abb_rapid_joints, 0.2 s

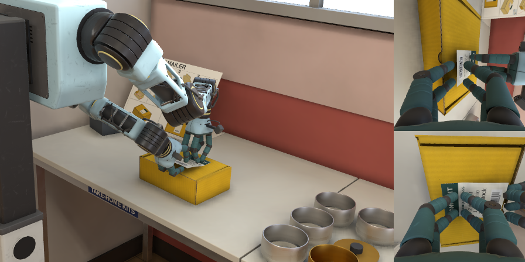R joints 44 1 -44 52 32 -92 -147, 517 -73 876, -9 0 -100, -100 2 9, 3, tips 19 -10 131, 19 10 131, -19 10 131, -19 -10 131. L joints 36 -10 -94 69 -13 -94 -84, 426 -82 888, 76 23 -61, 63 -1 78, 15, tips 19 15 131, 19 -16 131, -19 -15 131, -19 15 131. Torso joints 826. Base. Camera -642 -1048 1520, 72 60 -35, 66 -75 6
T_ROB_R: MoveAbsJ [44.5,0.8,-43.5,51.9,32.2,-92.2,-146.7], vmax, fine, tool0;
T_ROB_R: g_MoveTo 3.4;
T_ROB_R: Set_thumb [18.7,-9.8,131.0];
T_ROB_R: Set_index [18.6,9.8,131.1];
T_ROB_R: Set_middle [-18.6,10.0,131.1];
T_ROB_R: Set_ring [-18.6,-9.8,130.8];
T_ROB_L: MoveAbsJ [36.3,-10.0,-93.8,69.4,-13.1,-94.0,-84.1], vmax, fine, tool0;
T_ROB_L: g_MoveTo 15.0;
T_ROB_L: Set_thumb [18.8,15.0,131.3];
T_ROB_L: Set_index [18.6,-16.2,131.3];
T_ROB_L: Set_middle [-18.6,-14.7,131.0];
T_ROB_L: Set_ring [-18.6,14.7,130.7];
Set_torso [825.7];
Set_base [0.0,0.0,0.0];

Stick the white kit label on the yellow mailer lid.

T_ROB_R: MoveAbsJ [44.7,0.2,-43.5,49.3,32.4,-90.7,-147.6], vmax, fine, tool0;
T_ROB_R: g_MoveTo 13.9;
T_ROB_R: Set_thumb [18.6,-19.8,134.5];
T_ROB_R: Set_index [18.6,10.2,131.2];
T_ROB_R: Set_middle [-18.6,9.9,131.1];
T_ROB_R: Set_ring [-18.6,-21.6,134.7];
T_ROB_L: MoveAbsJ [36.2,-9.5,-95.4,72.6,-12.5,-96.9,-83.2], vmax, fine, tool0;
T_ROB_L: g_MoveTo 14.5;
T_ROB_L: Set_thumb [18.2,15.6,131.3];
T_ROB_L: Set_index [18.6,-15.3,131.2];
T_ROB_L: Set_middle [-18.6,-15.5,131.0];
T_ROB_L: Set_ring [-18.6,14.8,130.6];
Set_torso [824.3];
Set_base [0.1,-0.1,0.0];
